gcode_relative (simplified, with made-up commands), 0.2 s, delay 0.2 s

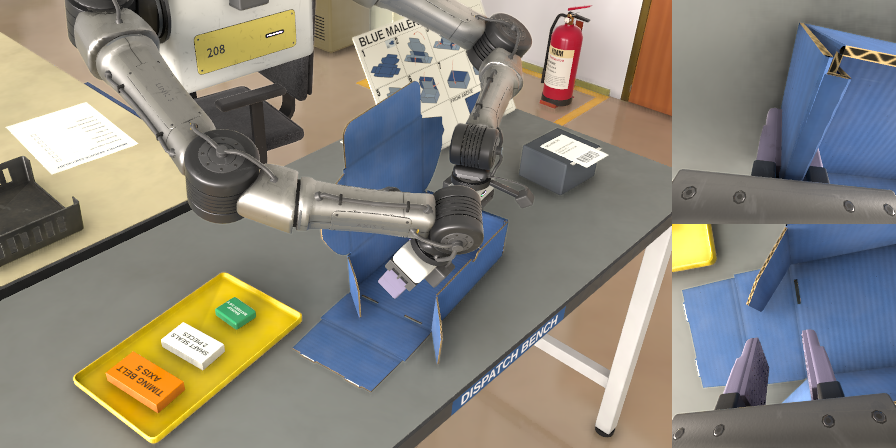R 527 -28 920, -50 -12 -86, -24 97 1, 34. L 441 223 852, 0 0 -100, 25 -97 0, 8. Base. Camera 1162 -639 1648, -65 50 -58, 62 78 -2

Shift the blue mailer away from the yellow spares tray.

T1 G91 G1 X17.6 Y5.9 Z0.7 A4.3 B-3.4 C12.3 S0.0
T2 G91 G1 X0.0 Y0.0 Z0.0 A0.0 B0.0 C0.0 S0.0
